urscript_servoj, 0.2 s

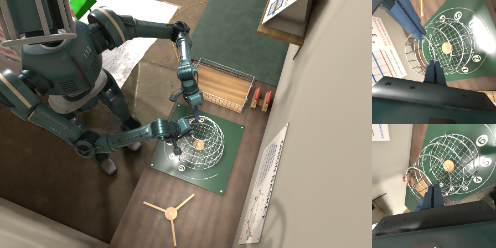R joints 62 -10 -46 63 49 -78 -106, 557 167 226, 22 56 -80, -32 -74 -60, 3. L joints 49 56 -43 113 60 -75 -69, 525 246 226, 53 -21 -82, -75 34 -57, 3. Torso joints 467. Base. Camera 830 -195 1297, -27 32 -91, 73 68 3
servoj([1.0776, -0.1824, -0.8030, 1.0958, 0.8632, -1.3556, -1.8431]) # right
rq_move(249) # right
servoj([0.8480, 0.9803, -0.7507, 1.9690, 1.0477, -1.3161, -1.2075]) # left
rq_move(249) # left
set_torso([0.467])
set_base([0.000, 0.000, 0.0000])

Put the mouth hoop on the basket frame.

servoj([1.0601, -0.1779, -0.8113, 1.0887, 0.8543, -1.3361, -1.8501]) # right
rq_move(255) # right
servoj([0.8261, 0.9790, -0.7612, 1.9627, 1.0289, -1.2932, -1.2120]) # left
rq_move(254) # left
set_base([0.000, 0.000, -0.0003])
